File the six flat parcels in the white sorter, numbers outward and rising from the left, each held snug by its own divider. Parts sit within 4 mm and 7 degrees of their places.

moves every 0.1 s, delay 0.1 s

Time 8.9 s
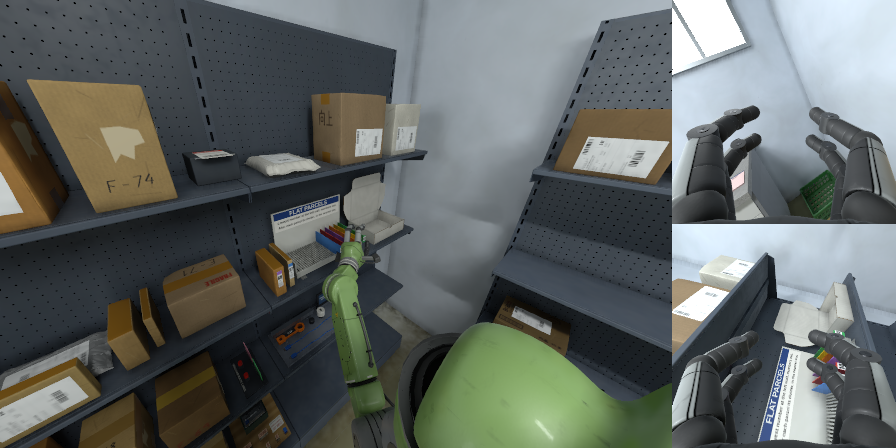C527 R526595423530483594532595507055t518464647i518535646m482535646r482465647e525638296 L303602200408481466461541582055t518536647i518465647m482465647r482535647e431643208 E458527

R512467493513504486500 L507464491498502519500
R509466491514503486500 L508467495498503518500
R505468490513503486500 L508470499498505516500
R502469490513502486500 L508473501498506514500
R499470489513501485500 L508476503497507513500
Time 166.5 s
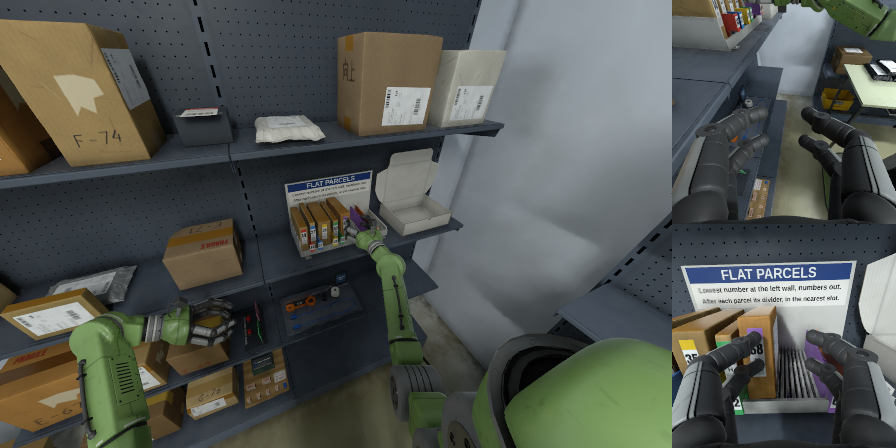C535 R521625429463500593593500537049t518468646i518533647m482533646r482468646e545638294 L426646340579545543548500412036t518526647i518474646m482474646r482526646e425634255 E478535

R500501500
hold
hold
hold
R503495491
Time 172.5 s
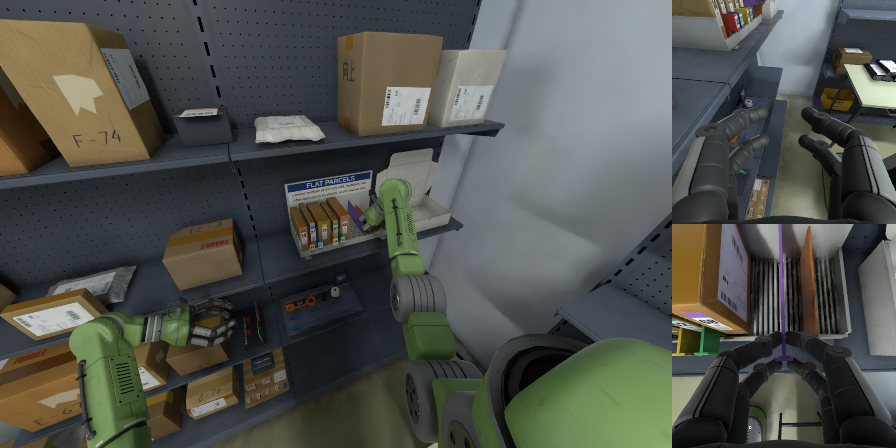C535 R532628427481585550593499537000t518493645i518507645m482511647r482490647e544601322 L427646340579545543548500412036t518526647i518474646m482474646r482526646e425633255 E478535

R472500489
R478502491
R486501494
hold
hold
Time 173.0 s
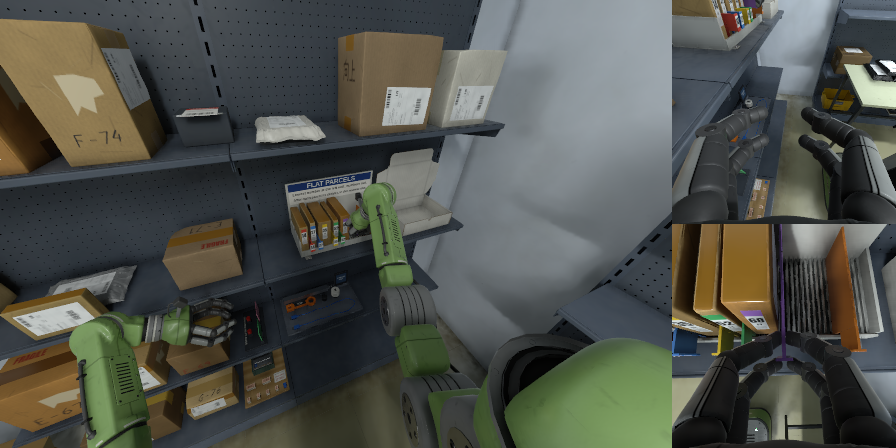C535 R521629423481584550593498537000t518493645i518507645m482511647r482490647e540603319 L427646340579544543548500412036t518526647i518474646m482474646r482526646e426633255 E478535

hold
hold
R500500499
R498501500500500501500
R497502501
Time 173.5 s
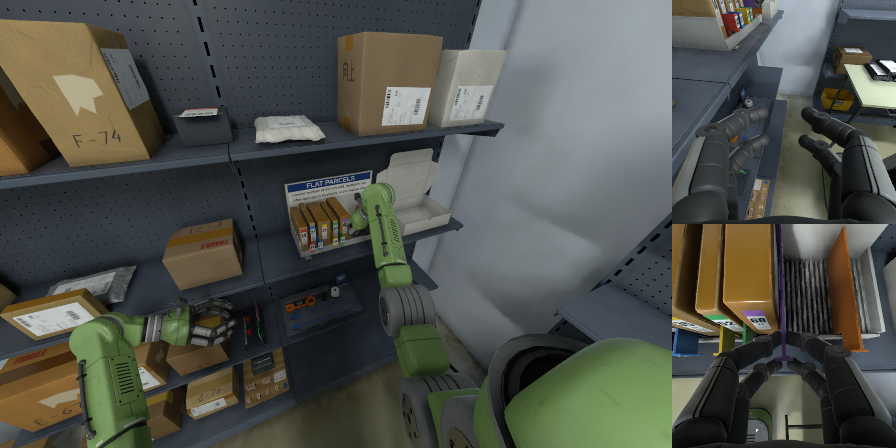C535 R521629423481584550593499537000t518493645i518507645m482511647r482490647e540603319 L427646340579545543548500412036t518526647i518474646m482474646r482526646e425633255 E478535

R498502500500500501500
R499503499500500501500
R500505499t500520488i500470481m500465477r500534477
R500505499t500515491i500476486m500471483r500528483
R500505499500500500500
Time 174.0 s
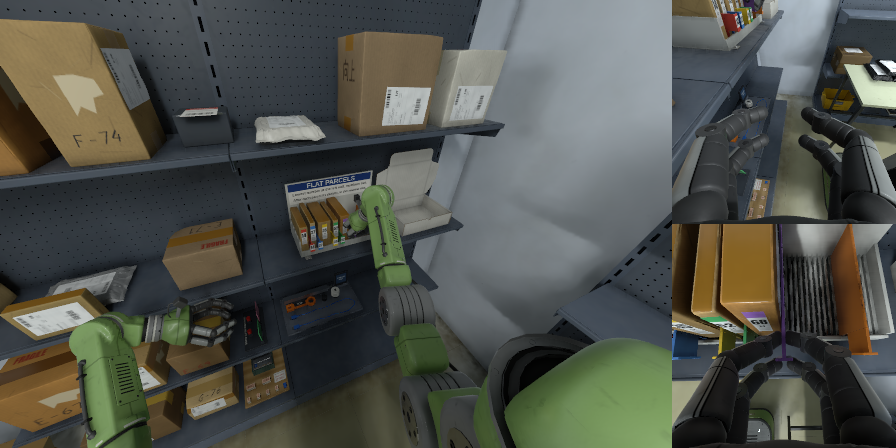C535 R520632424480584550593500537000t518493645i518507645m482511647r482490647e540604319 L427646340579545543548500412036t518526647i518474646m482474646r482526646e425633254 E478535

R500505499499500500500
R500505499
R501504499499500499500
R500505499498500499500
R499504499498500499500
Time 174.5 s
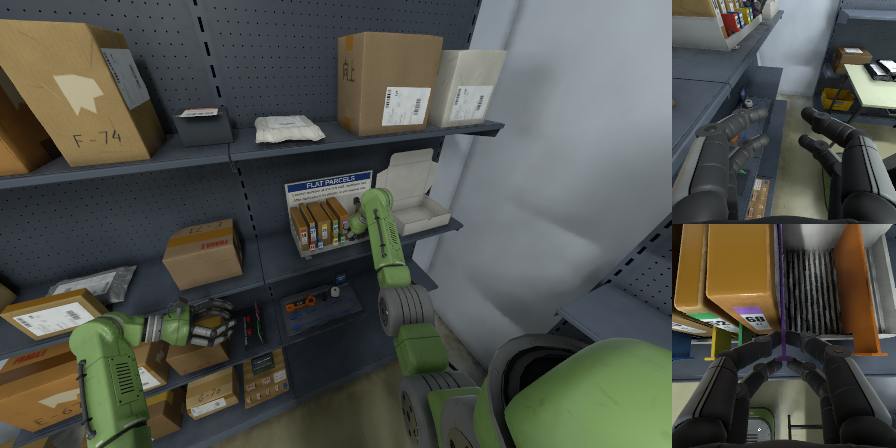C535 R520635424481586548593500537000t518493645i518507645m482511647r482490647e539604320 L427646340579545543548500412036t518526647i518474646m482474646r482526646e425633255 E478535

R500503499498500499500
R500501499
hold
hold
Rt500510496i500485493m500482491r500518491
Rt500502499i500497499m500497499r500503499
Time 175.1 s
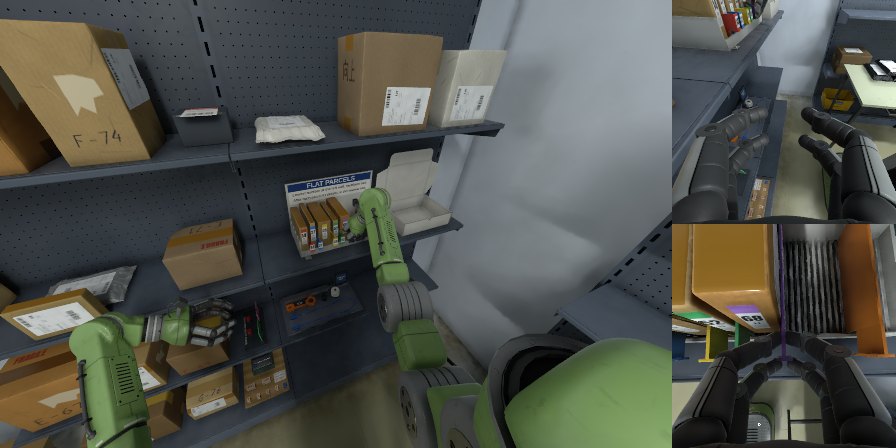C535 R520636424482587546593500537000t518493645i518507645m482511647r482490647e539603321 L427646340579545543548500412036t518526647i518474646m482474646r482526646e425633255 E478535

Rt500499500i500501500m500501500r500499500
Rt500499500i500501500m500502500r500498500
Rt500498500i500502500m500503500r500497500
Rt500498499m500504500r500496500
Ri500502499
Rt500499500i500503500
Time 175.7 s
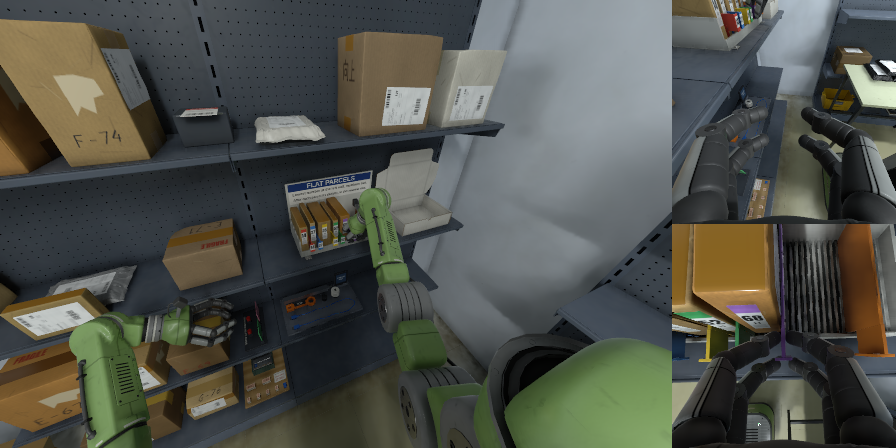C535 R520636424481587546593500537005t518489645i518510646m482514647r482486647e539603321 L427646340579545543548500412036t518526647i518474646m482474646r482526646e425633255 E478535

Rt500498501
Rt500498501i500503501
Rt500498501m500499500
hold
hold
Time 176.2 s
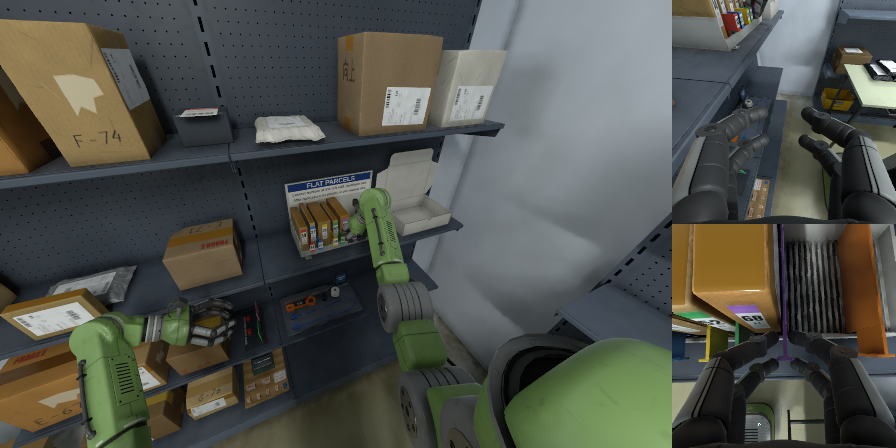C535 R520636424481587546593500537010t518487646i518513646m482515647r482486647e539603321 L427646340579545543548500412036t518526647i518474646m482474646r482526646e425633255 E478535

R502491495 L501494493500499499500t500504500i500495500m500495500r500505500
R503483491t500499500 L502488487501498497500t500505500
R506480485 L503483482503497496500
R508483479 L504481480503496495500
R509490473501497501500 L504483483502497495500
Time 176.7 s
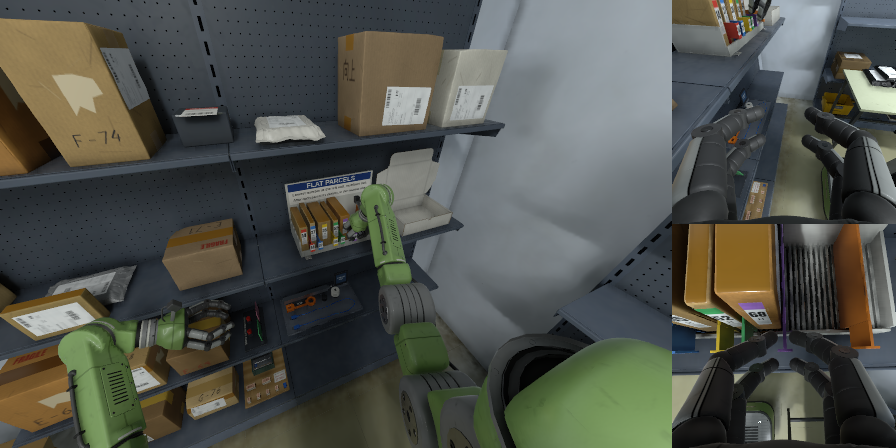C535 R522630420481587546593500537012t518486646i518514646m482514647r482486647e540603317 L428641335579540547551500414046t518531647i518469646m482469647r482531646e428636248 E478535

R510497469502494501500 L503488488502498497500
R511504463504491502500 L501494494501499498500
R512508458506488503500
R513510456506487504500e513530462 Le499498502
R511509459505488504500
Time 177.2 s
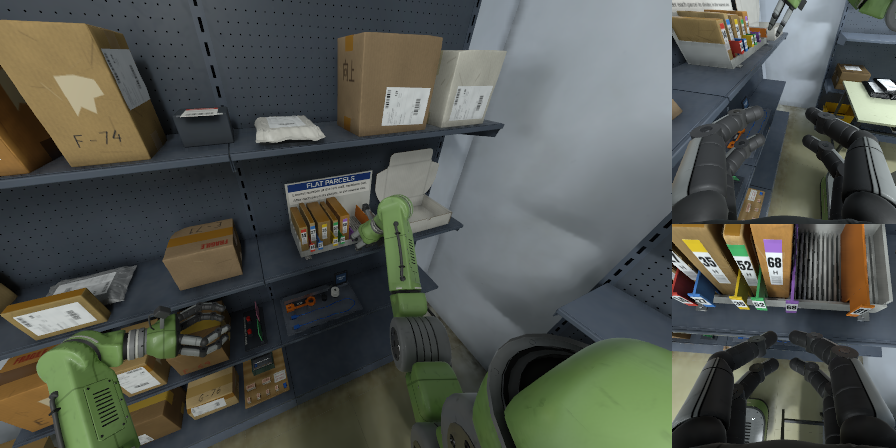C535 R528631399470581550585500553012t518486646i518514646m482514647r482486647e546615299 L428637331579536550553500416046t518531647i518469646m482469646r482531646e429636246 E478535

R509507467504490503500
R506504478502493502500
R503503489501496501500
hold
hold
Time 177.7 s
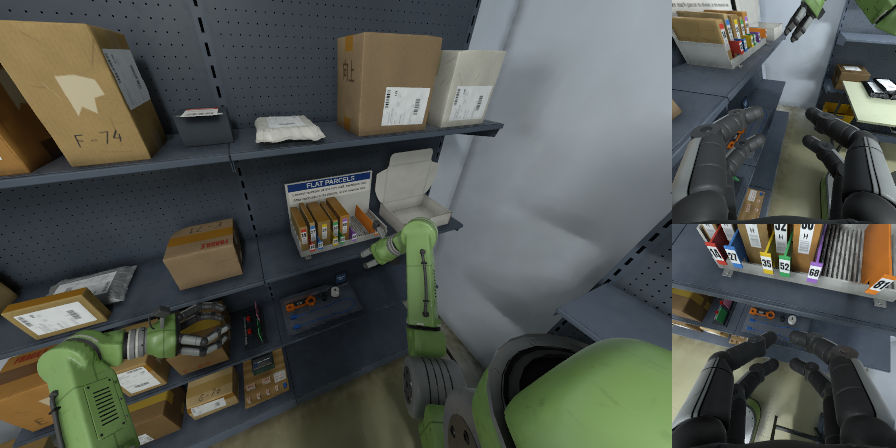C535 R530633389462578550579499561012t518486646i518514646m482514647r482486647e548621291 L428637332579536550553500415046t518531647i518469646m482469646r482531646e429636247 E478535

R500499499
hold
B501504500
B502511500
B503519500
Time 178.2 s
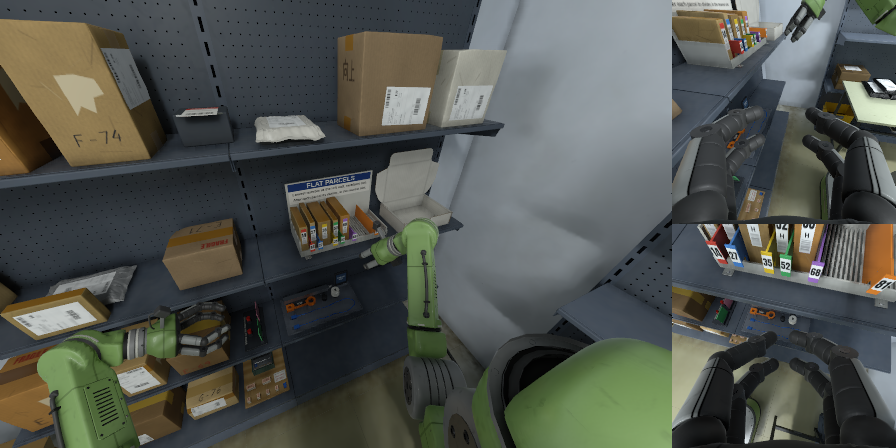C535 R530633389462578549579500561012t518486646i518514646m482514647r482486647e546620290 L428636331579536550553500415046t518531647i518469646m482469646r482531646e427636246 E478535

B504526500
B505533500
B506539500
B506545501
B507551501
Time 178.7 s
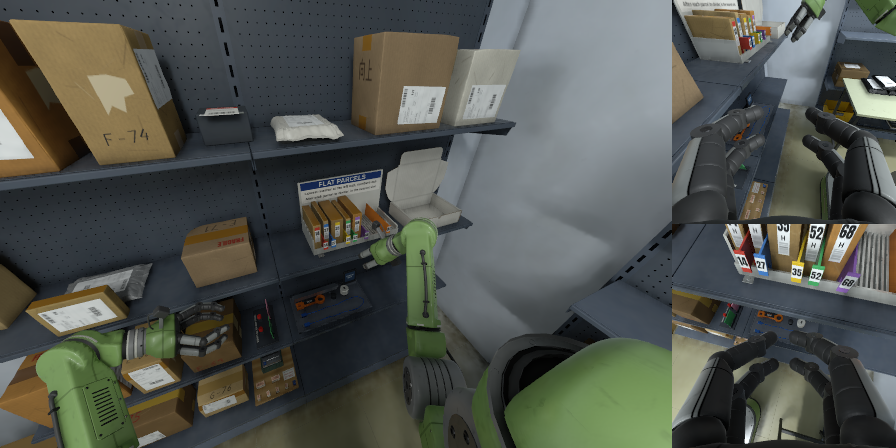C535 R530633389462578549579500561012t518486646i518514646m482514647r482486647e545620290 L428637331579536550554500416046t518531647i518469646m482469646r482531646e426636245 E478535

B508556500
L499499498 B509559500
B509562500
B510565501
B510567501
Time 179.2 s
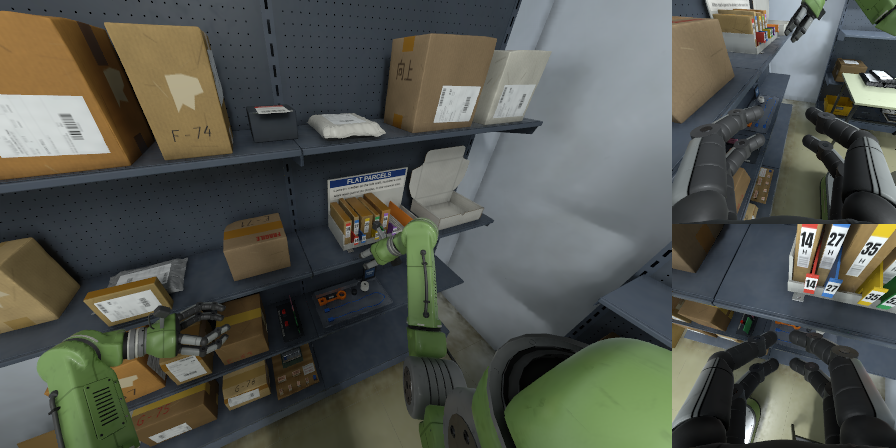C535 R530633389462578549579500561012t518486646i518514646m482514647r482486647e544620290 L428636331579536550553500416046t518531647i518469646m482469646r482531646e425636245 E478535

B510567501
B510567500
B510566500
B510564500
B509561501
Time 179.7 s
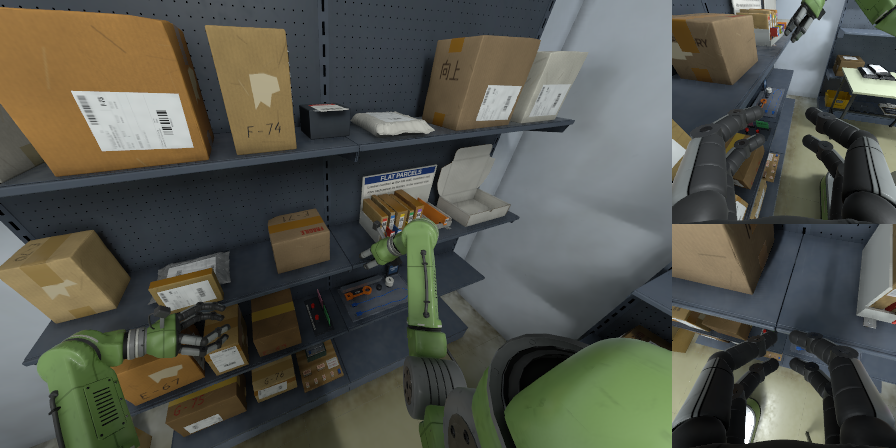C535 R531633389462578549579500561012t518486646i518514646m482514647r482486647e545620290 L428637331579536550553500415046t518531647i518469646m482469646r482531646e426636246 E478535

B509557501
B508553500
B507547500
B506541500
B505535500
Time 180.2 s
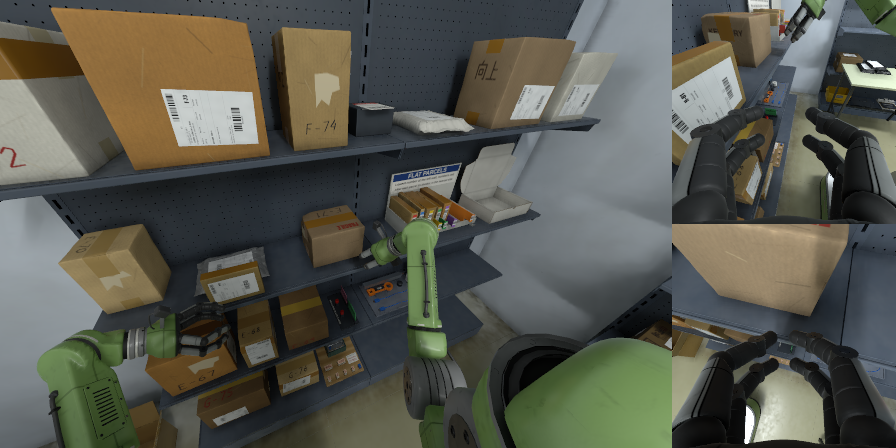C535 R531633389462578549579499561012t518486646i518514646m482514647r482486647e548620290 L429637331579536550553499415046t518531647i518469646m482469646r482531646e429636246 E478535

B504529500
B503521500
B502514500
hold
hold
